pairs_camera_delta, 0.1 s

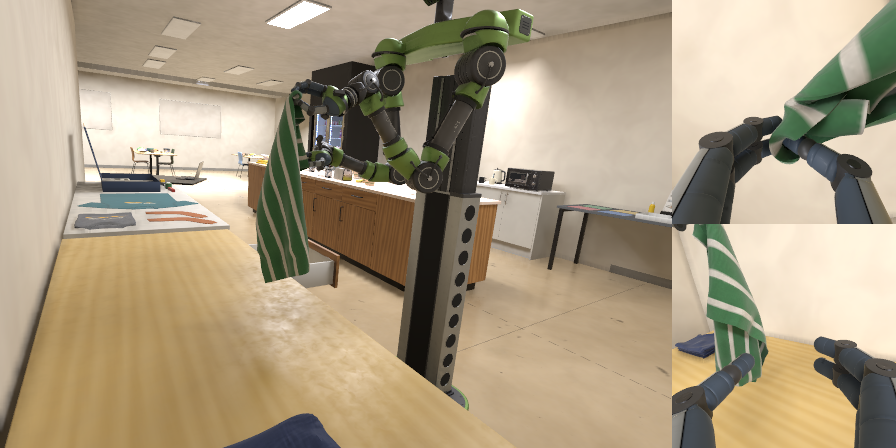R -124 -218 1303, -57 27 -78, -82 -26 51, 59, tips 0 -38 145, 12 38 146, -12 37 146. L -112 -348 1009, -92 2 -39, 16 92 -34, 0, tips 0 6 141, 12 -9 145, -12 -9 144. Base. Camera 1309, 7 -98 -21

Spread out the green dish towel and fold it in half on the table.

R: grip=+1 thumb thumb_x=+0 thumb_y=+0 thumb_z=+0 middle middle_x=+0 middle_y=+0 middle_z=+0 | L: position x=+0 y=+0 z=+0 thumb thumb_x=+0 thumb_y=-18 thumb_z=-10 index index_x=+0 index_y=+17 index_z=-7 middle middle_x=+0 middle_y=+16 middle_z=-8 | base forward=+0 left=+0 turn_left=+0.0
